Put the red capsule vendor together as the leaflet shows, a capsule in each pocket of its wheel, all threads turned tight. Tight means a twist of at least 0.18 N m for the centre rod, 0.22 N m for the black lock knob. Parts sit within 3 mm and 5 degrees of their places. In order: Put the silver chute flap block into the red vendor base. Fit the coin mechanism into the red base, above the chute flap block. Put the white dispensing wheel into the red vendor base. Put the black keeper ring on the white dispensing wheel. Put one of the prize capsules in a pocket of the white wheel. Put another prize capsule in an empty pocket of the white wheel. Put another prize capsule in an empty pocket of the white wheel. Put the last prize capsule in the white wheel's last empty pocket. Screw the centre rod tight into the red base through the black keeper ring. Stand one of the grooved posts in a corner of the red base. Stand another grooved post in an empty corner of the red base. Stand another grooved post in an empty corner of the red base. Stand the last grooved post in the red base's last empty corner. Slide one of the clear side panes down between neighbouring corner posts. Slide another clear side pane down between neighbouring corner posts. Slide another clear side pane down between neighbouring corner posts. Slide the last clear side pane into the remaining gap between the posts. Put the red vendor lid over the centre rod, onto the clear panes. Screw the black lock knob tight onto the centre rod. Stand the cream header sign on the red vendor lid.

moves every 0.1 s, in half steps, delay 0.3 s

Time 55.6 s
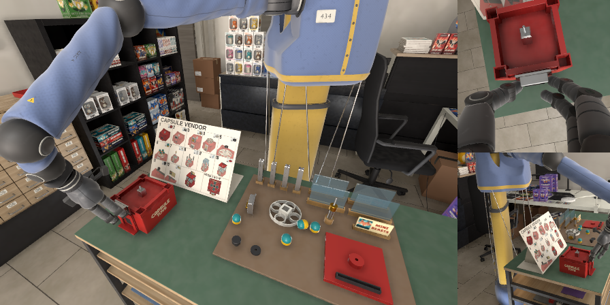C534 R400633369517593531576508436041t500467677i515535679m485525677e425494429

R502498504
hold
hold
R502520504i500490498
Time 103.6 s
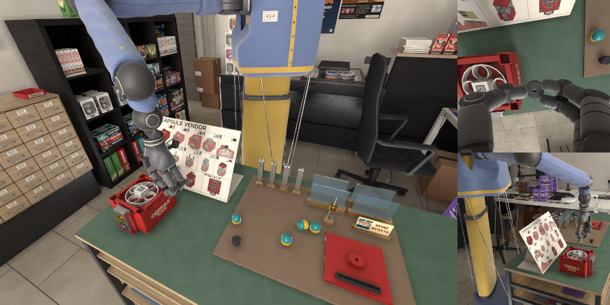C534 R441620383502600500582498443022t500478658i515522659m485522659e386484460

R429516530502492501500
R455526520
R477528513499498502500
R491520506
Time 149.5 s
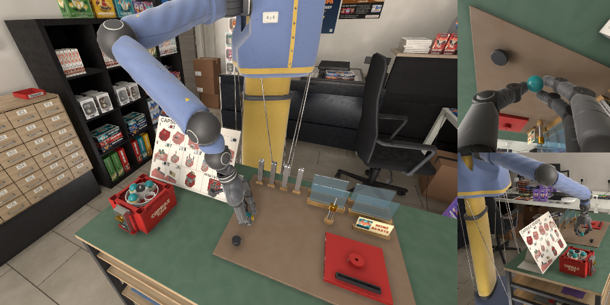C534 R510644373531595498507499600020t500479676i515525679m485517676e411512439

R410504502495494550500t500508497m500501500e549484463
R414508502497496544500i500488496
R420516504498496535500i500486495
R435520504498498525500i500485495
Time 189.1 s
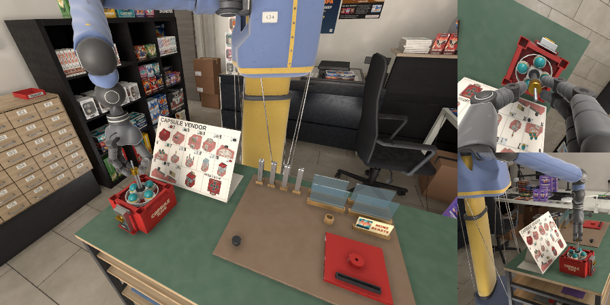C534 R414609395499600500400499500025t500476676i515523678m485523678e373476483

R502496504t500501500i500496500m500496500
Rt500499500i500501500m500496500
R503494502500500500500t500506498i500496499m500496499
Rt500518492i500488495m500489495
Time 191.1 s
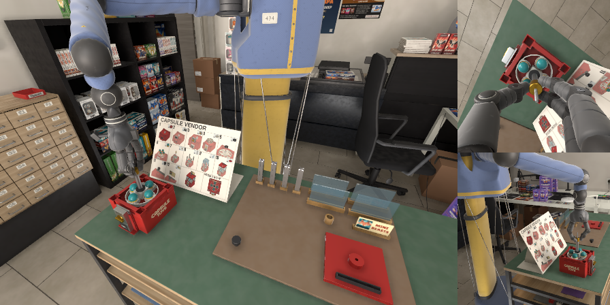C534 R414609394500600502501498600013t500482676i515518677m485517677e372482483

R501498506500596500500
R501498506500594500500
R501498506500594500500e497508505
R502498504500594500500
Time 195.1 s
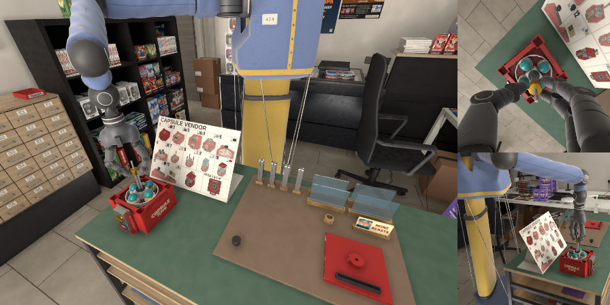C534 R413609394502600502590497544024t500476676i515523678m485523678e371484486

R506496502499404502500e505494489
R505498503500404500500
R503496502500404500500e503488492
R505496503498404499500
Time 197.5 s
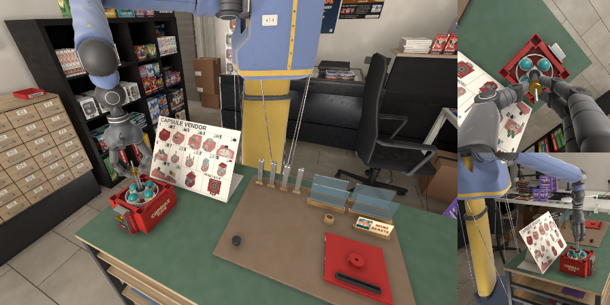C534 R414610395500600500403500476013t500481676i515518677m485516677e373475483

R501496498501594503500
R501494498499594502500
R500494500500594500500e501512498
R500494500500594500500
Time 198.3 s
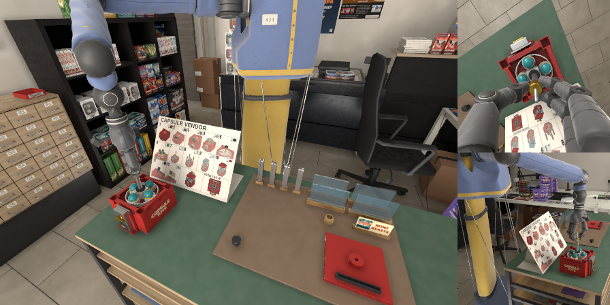C534 R414610394500600502454499589013t500482676i515518677m485516677e373479483

R501494503502596501500
R501494503502596501500
R499494504500598500500
R501494506500596500500
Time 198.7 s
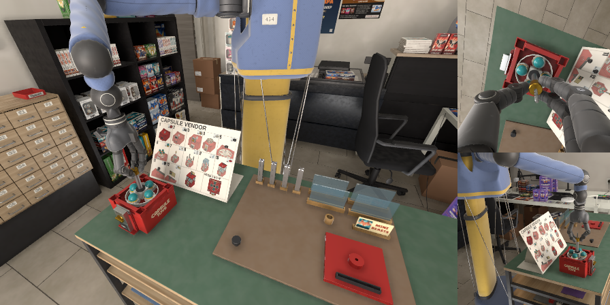C534 R414610393501600502526498596013t500482676i515518678m485516677e372482483

R501494506502594501500e499506504
R501494506502594501500
R501494506502594501500
R503494507500592500500e497508505
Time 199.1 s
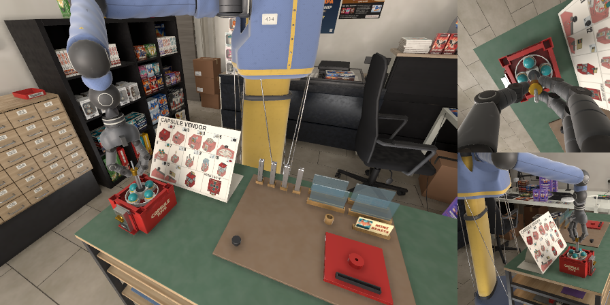C534 R413610394502600502584497554013t500482676i515518677m485516677e371484485

R503494507500592500500
R504496505500594500500
R504494505502594501500
R504494505502592501500e500508500
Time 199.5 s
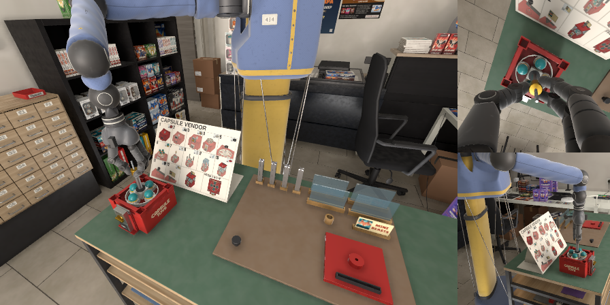C534 R413610394503600501599498485013t500482676i515518678m485516677e371486487

R505494503500592500500
R505494503500594500500e499506502
R505494503500594500500
R505494503500594500500
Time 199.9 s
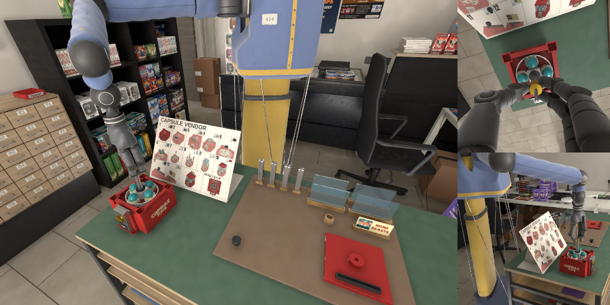C534 R413610395502600500565499424013t500482676i515518677m485516677e370488488

R505494503500594500500e501508498
R506494502502592501500
R506494502500590500500
R504494501500578500500
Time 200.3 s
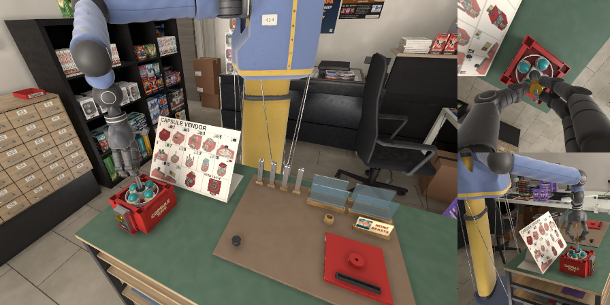C534 R413610395502600499499499400013t500482676i515518677m485516677e369489490

R504494501500560500500t500516493i500487495m500489496e503500492
Rt500506498i500495499m500496499
R502494501500496500500t500499500i500501500m500501500
R501494503500468500500t500498500i500502500m500502500
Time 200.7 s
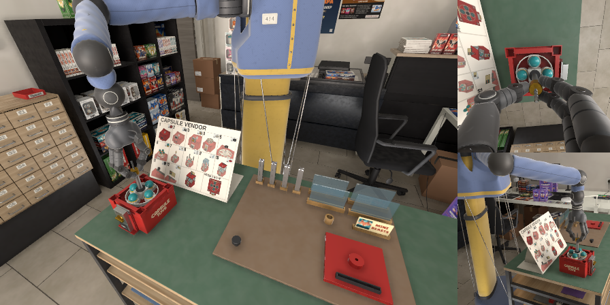C534 R414610395500600499440500420013t500482676i515518677m485516677e370491489

R501496503500448500500t500497500i500503500m500503500
R501496503500428500500m500503500
R501496503498414499500
R499496502498408499500e500496500
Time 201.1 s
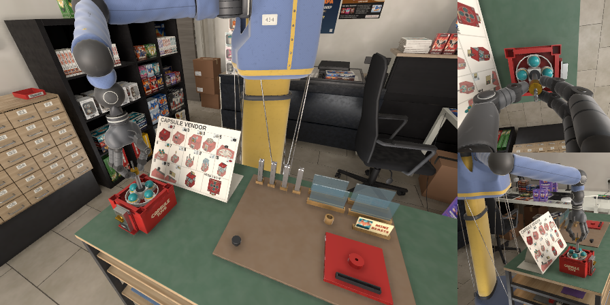C534 R414610395500600499447499415018t500479676i515521678m485518678e370490489

R499498502500408500500
R502498501500408500500t500499500m500502500e503492492
R502498501500406500500i500501500
R500494500500406500500t500499500
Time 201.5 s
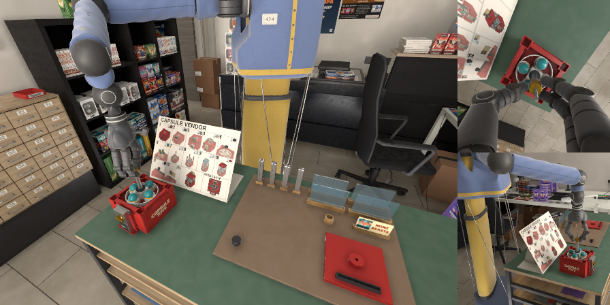C534 R413609395502600499510499400021t500477676i515522678m485521678e369489490

R502496501500408500500t500499500e505492489
R502498501500408500500
R503496499500408500500
R503496499498408499500
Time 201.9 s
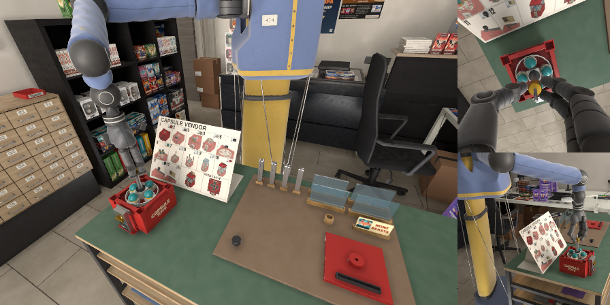C534 R413610395503600500573498431024t500476676i515523678m485522678e370488488

R501496498498408499500m500501500e504492491
R503496499499406502500
R506496499499404502500
R504496501500404500500e508490488
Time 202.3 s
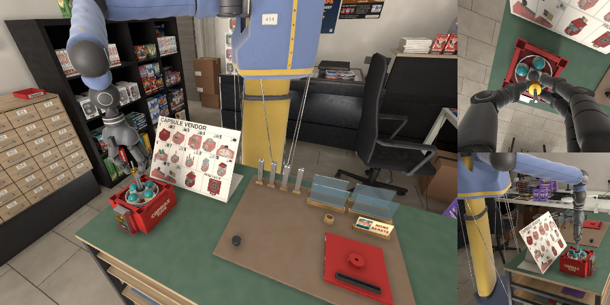C534 R413610394503600501600497495024t500476676i515523678m485522678e371486487

R502496501500404500500
R504496501498404499500
R505498503498404499500e502490494
R505496503499404502500
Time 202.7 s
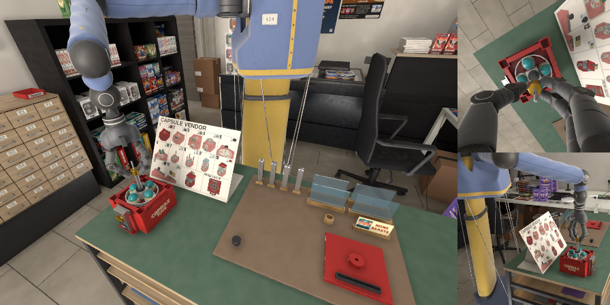C534 R413610394502600502577497563025t500476676i515523678m485523678e372484485

R506496502499404502500
R506496502500402500500
R505496503500402500500e504494493
R505496503498404499500
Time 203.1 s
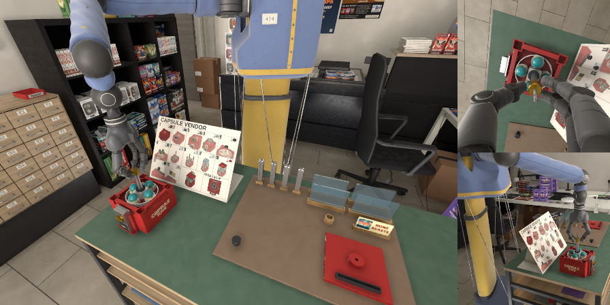C534 R414610394500600502514498599025t500476676i515523678m485523678e372481483

R502496504498404499500e500490500
R501496506500404500500
R504496505500404500500
R504496505500406500500
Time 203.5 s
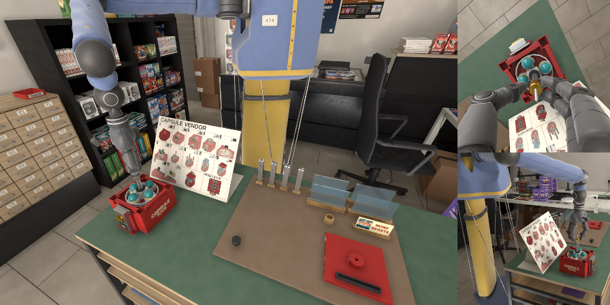C534 R414610394500600501444499583025t500476676i515523678m485523678e373480483

R502496504498408499500e499488502
R501498506498416499500
R502496504500426500500t500501500i500498500m500499500
R502498504500446500500t500504500i500495500m500496500
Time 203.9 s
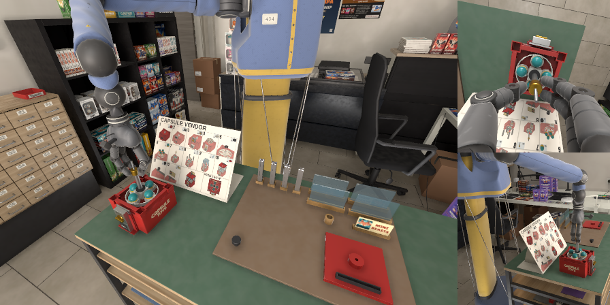C534 R414610394499600500403499524025t500476676i515523678m485523678e373477483

R502494501500466500500
R501496503500482500500t500504500i500495500m500496500
R503496502t500499500i500500499m500496500
Rt500501499i500498499m500499500
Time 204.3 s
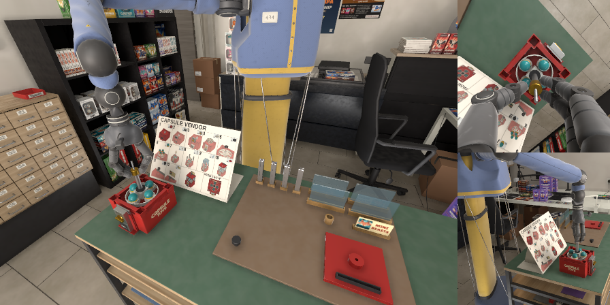C534 R414610395500600500403500475021t500478676i515520678m485521678e373475483

Rt500513495i500489496m500492497
Rt500520491i500483494m500486494
R503496502500516500500t500519492
R502494501499538502500t500520491i500483493m500485494
R502494501499560502500
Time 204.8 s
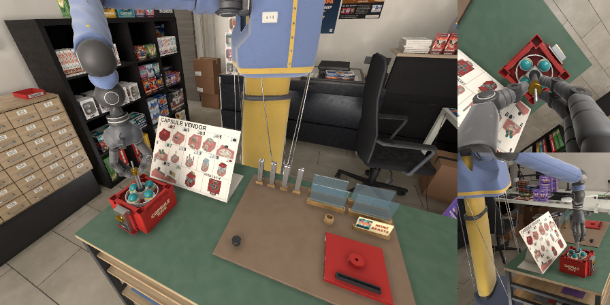C534 R414610395500600500405500470015t500481676i515518678m485518677e372475483

R502494501500580500500t500522490i500482492m500484493
R503494499500592500500t500525488i500479491m500481492
R503494499500596500500t500528486i500477490m500479491e506506492
R502494501500596500500
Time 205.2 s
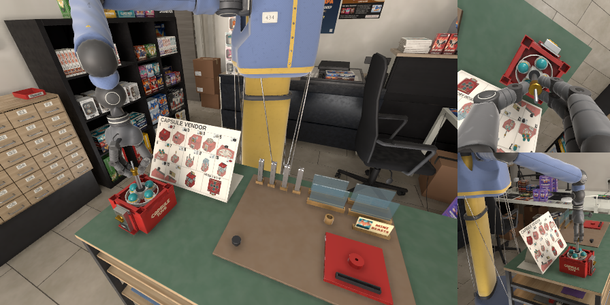C534 R414610394499600500400499504013t500481675i515517677m485517677e372476483

R500494500502596501500
R499494502502596501500
R501494503500596500500e500508500
R501494503500598500500
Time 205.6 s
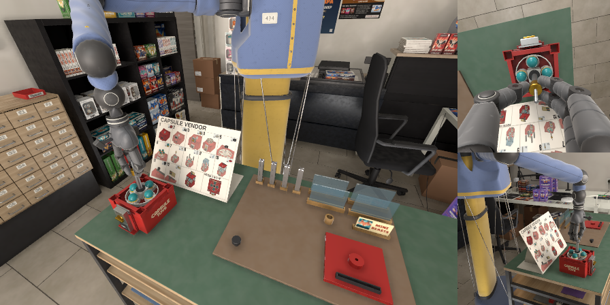C534 R414610394499600501429499570013t500482675i515516677m485517677e372478483

R501496503500598500500
R501494503502596501500
R501494503502596501500
R502494504500594500500e498506503
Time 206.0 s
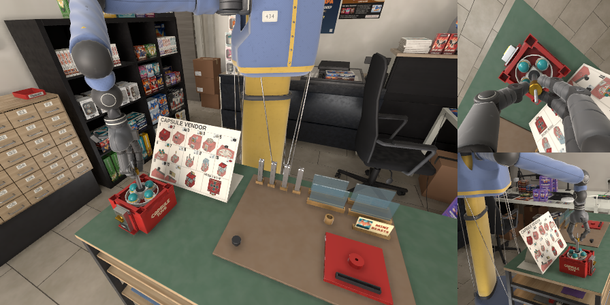C534 R414610394500600502495498600013t500482675i515517677m485517677e372480483

R501494506500586500500
R501494506502576501500
R502494504502566501500
R502494504500562500500
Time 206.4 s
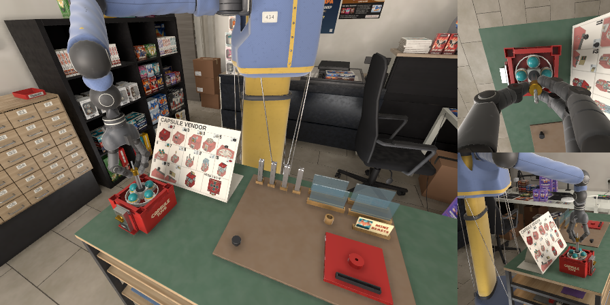C534 R413610394501600502562498578013t500482675i515516677m485517677e372483484

R502494504500560500500
R502494504500558500500e500502500
R502494504500558500500
R504494505500558500500
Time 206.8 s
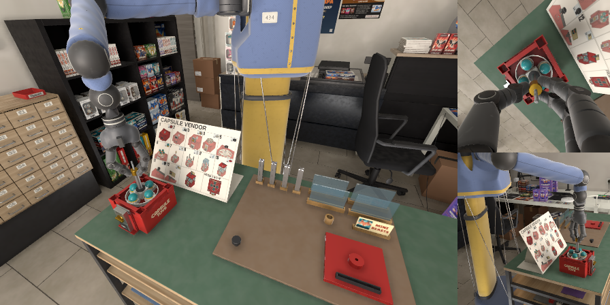C534 R413610394502600502593497538013t500482675i515517677m485517677e371485486

R504494505500558500500
R504494505500558500500
R505494503500560500500
R505494503500560500500e500504500
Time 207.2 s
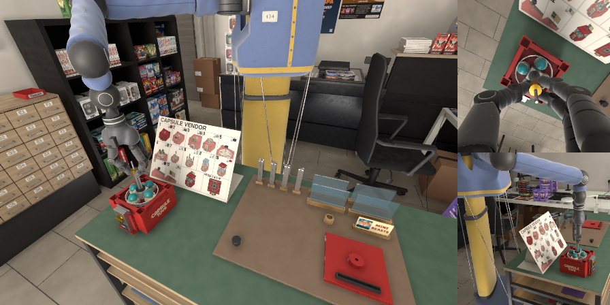C534 R413610394502600501600498494013t500482675i515516677m485517677e371486487

R505494503500558500500
R503494502500558500500
R503494502500558500500
R505494503500560500500t500525488i500479491m500481492
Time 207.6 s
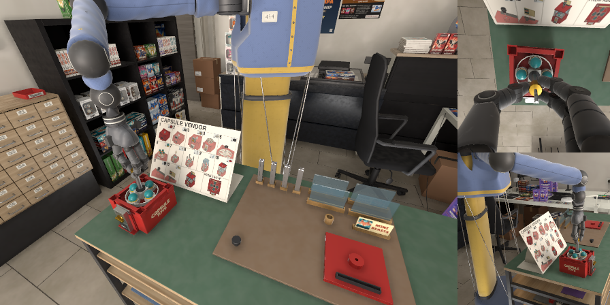C534 R413610395503600500587498450013t500482675i515516677m485517677e370487488

R505494503500560500500t500526487i500478490e500504500
R503494502500556500500t500528486i500477490m500479491
R502496501500490500500
hold
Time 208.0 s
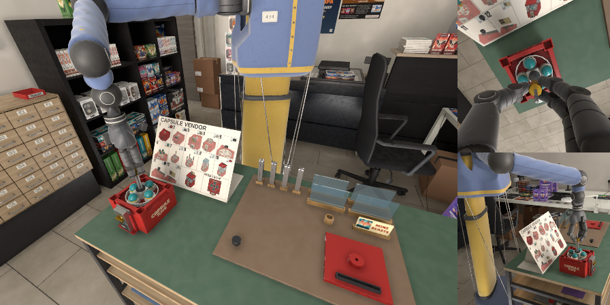C534 R413610395502600499557498418013t500482675i515516677m485517677e370488489

hold
hold
hold
R503496502500506500500
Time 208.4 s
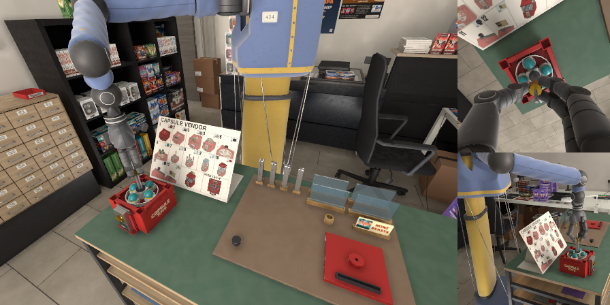C534 R413610395502600500555498417012t500482675i515516677m485516677e370488489

R503496502500514500500
R503496502499518502500
R503496502499518502500
R503496502500518500500
R503496502500518500500
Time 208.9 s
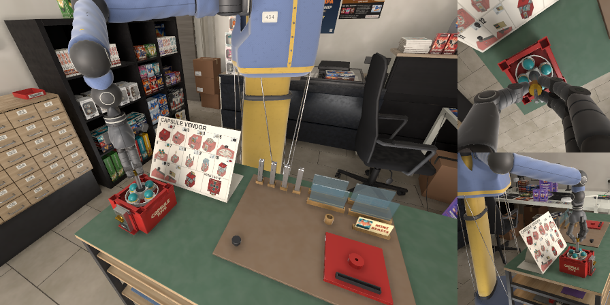C534 R413610395502600499551498414012t500482675i515516677m485517677e370489489

R503496502500518500500
R503496502500520500500
R503496502500516500500
R503496502500510500500
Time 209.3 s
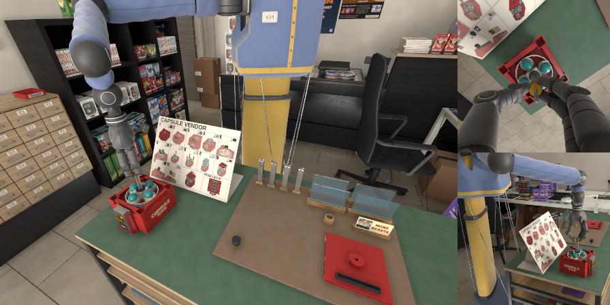C534 R413610395502600499539498408012t500482675i515516677m485517677e370489489

R503496502500508500500
R503496502500500500500
hold
hold
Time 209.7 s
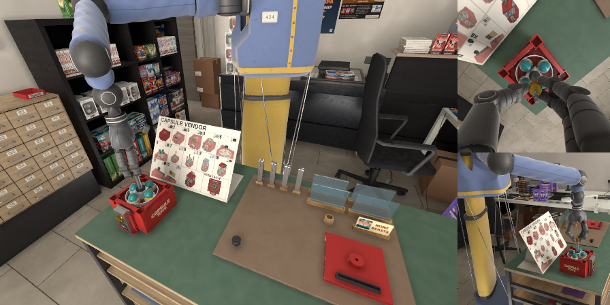C534 R414610395502600499530498405012t500482675i515516677m485517677e370490490

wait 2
Rt500524489i500481492m500482493
Rt500510496i500492497m500492497
Rt500499500i500501500m500501500
Rt500498500i500502500m500502500
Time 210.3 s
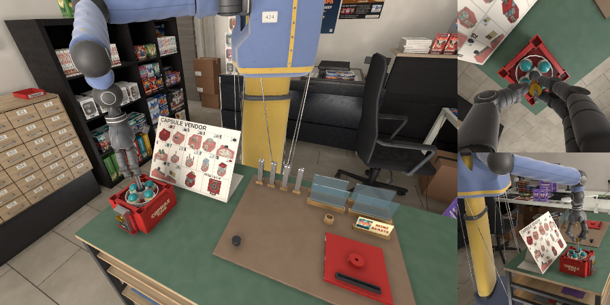C534 R414610395502600499530498405012t500482675i515516677m485517677e370490490

Rt500497500i500503500m500503500
Rt500497500i500504500m500503500
hold
Rt500499500
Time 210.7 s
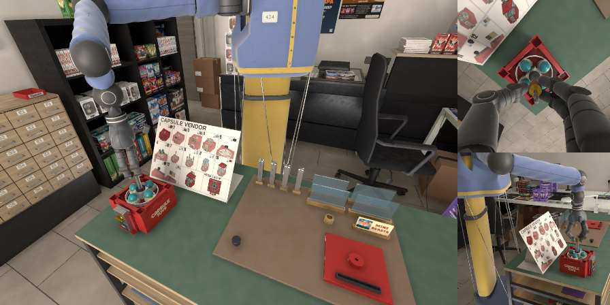C534 R414610395502600499530498405017t500479676i515518678m485520678e370490490

R501496503i500503500
R501486503t500499500i500503500m500501500
R503474502
R503464502t500498500m500501500
R503460502
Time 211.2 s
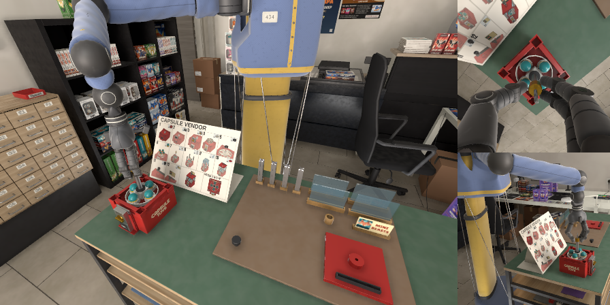C534 R414610395502600499530498405023t500477676i515521678m485522678e370490490

R509454504500498500500t500499500
R517448507
R537442513500494500500t500500501m500501500
R559440520502486501500t500498500i500502500m500502500
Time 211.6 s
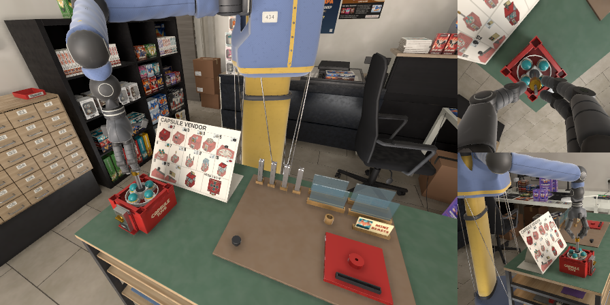C534 R413604395502600499530498405026t500475676i515524678m485523678e369488491

R580448527502476501500t500499500e507484483
R600458531503466499500t500499500e512484472
R614470535503456499500e517494463
R619482539502446501500e518498455
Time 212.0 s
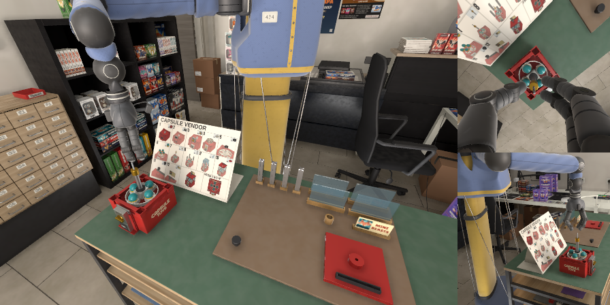C534 R421592398502600498535498406027t500474676i515524678m485524678e369485492

R620488540501440498500e523498448
R622492541501438498500e528500444
R625498540501438498500e535504437
R624500542503438499500e542508430
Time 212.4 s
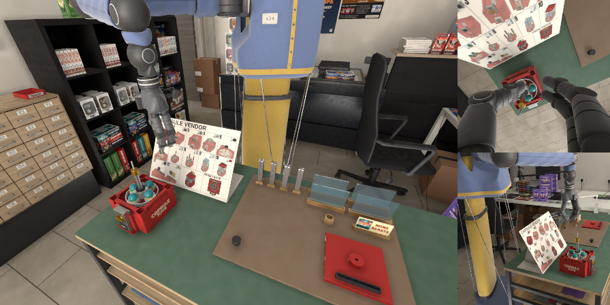C534 R444586405501600499563498423030t500473676i515525678m485525678e372482484

R620496540503438499500e547504426
R619498539501440498500e551498424
R619500539501440498500e561464420
R619502539501440498500e579420411
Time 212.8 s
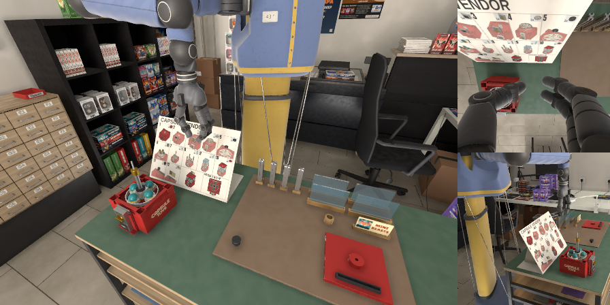C534 R470585413501600500592499460030t500473676i515525678m485525678e380482469

R615510541503440499500e585434413
R614516538501440498500e588480419
R610536538501442498500e585518424
R602552535501444498500e590534428
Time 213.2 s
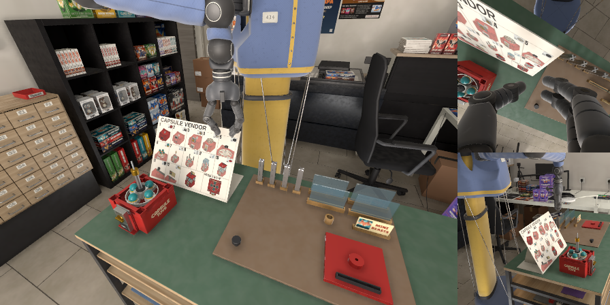C534 R496586421501600501600499506030t500473676i515525678m485525678e396473449

R587568532501448498500e591526436
R570582525499458497500e585528449
R550586519498470499500e557546466
R533580512498480499500e532560481
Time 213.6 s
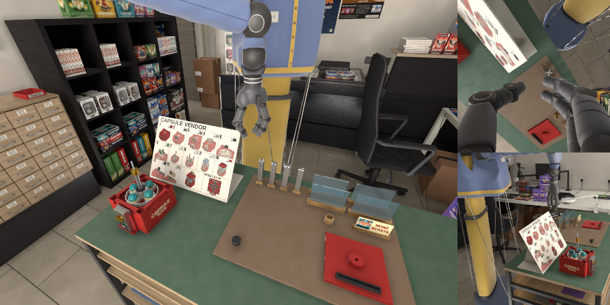C534 R519594429500600503587499549030t500473676i515525678m485525678e418473429

R518570509499490497500e513554495
R508552506499496497500e502540501
R503532502e495528504
R503518502e497522505
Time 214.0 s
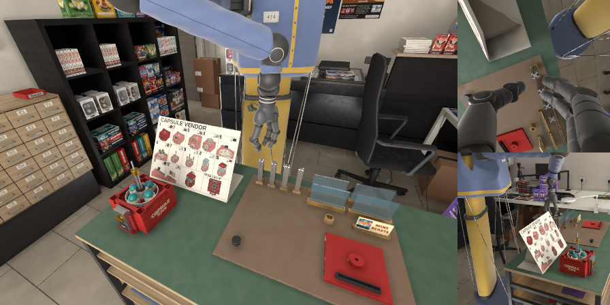C534 R531612433499600503572499569030t500473676i515525678m485525678e435482419

R503506499
R503502502500500500500
hold
hold
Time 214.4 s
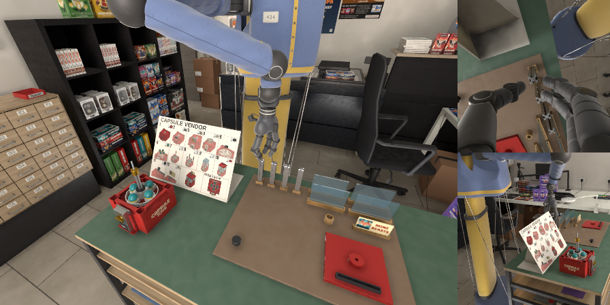C534 R532621433500600503571498570030t500473676i515525678m485525678e436489419

hold
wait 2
R501498503
hold
hold
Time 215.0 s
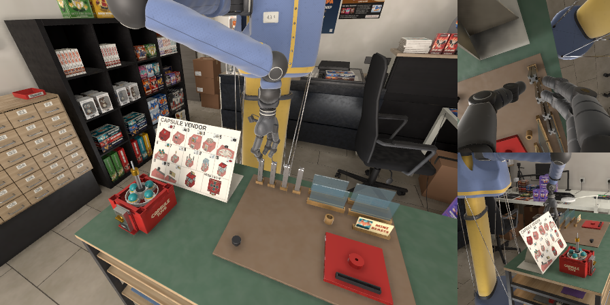C534 R532622433500600503571498570030t500473676i515525678m485525678e436489419

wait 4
R502516501497498501500
R501532503496498499500
R501540503
R501538503
